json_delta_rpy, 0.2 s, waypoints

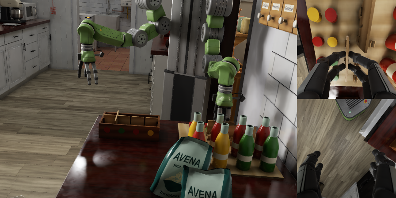R 418 -350 165, 0 0 -100, 49 87 0, 126, tips 18 -74 147, 18 74 147, -18 74 147, -18 -74 147. L 360 352 73, 0 1 -100, 90 44 0, 3, tips 18 11 147, 18 -8 147, -18 -9 147, -18 10 147. Base. Camera 1609 632 604, -84 -43 -33, -48 88 6

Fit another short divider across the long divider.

{"right": {"position": {"x": 0.1, "y": 0.1, "z": 0.0}, "index": {"index_x": 0.0, "index_y": -0.1, "index_z": 0.0}, "middle": {"middle_x": 0.0, "middle_y": -0.1, "middle_z": 0.0}}, "left": {"position": {"x": 0.1, "y": 0.1, "z": 0.7}, "grip": 0.00, "thumb": {"thumb_x": 0.0, "thumb_y": -6.0, "thumb_z": -2.0}, "index": {"index_x": 0.0, "index_y": 6.8, "index_z": -3.6}, "middle": {"middle_x": 0.0, "middle_y": 9.0, "middle_z": -3.4}, "ring": {"ring_x": 0.0, "ring_y": -5.5, "ring_z": -2.5}}}
